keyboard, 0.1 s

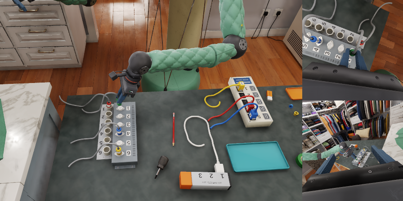R -433 432 858, 68 11 -73, -74 13 -66, 110. L -130 753 637, -45 89 -10, -21 1 98, 19. Camera 855, 1 77 64, 100 -1 0

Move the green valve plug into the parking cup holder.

L> a9 r6 s13 x19
